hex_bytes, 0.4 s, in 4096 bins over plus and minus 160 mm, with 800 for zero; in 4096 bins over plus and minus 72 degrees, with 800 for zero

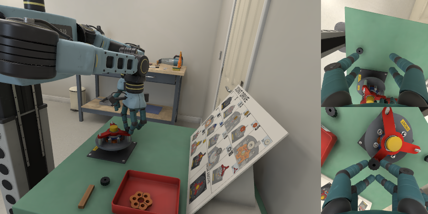R -72 303 598, 0 100 0, -55 0 84, 23, tips 18 -21 132, 19 19 131, -19 9 128, -19 -6 128. L -124 295 769, 0 100 0, 100 0 -2, 65, tips 19 40 131, 19 -41 131, -19 -42 131, -19 43 132. Base. Camera 403, 3 34 94, 100 -9 0

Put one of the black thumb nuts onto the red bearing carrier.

80D7CC807800801976B398007B07FC8008497FF80088E81C80074C8237BB7508A6800800800B1480078380180088080180087B801800763801800800800
